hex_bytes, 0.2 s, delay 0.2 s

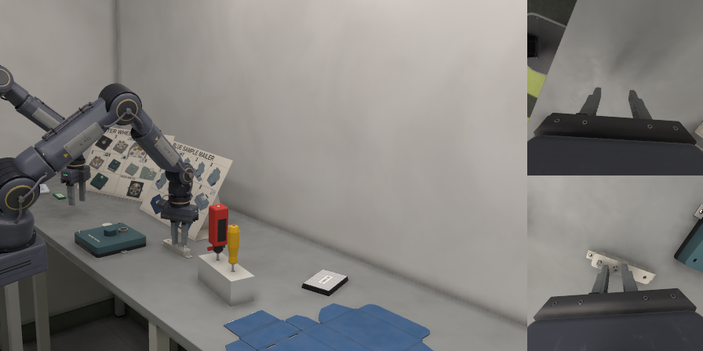R -243 613 1595, 0 100 0, -93 0 37, 22. L -658 574 1873, 0 100 0, 30 0 95, 50. Base. Camera 651, 1 24 97, 100 -4 0

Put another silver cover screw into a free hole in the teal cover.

800800800800800800EFD8008008008008008008A9800800800
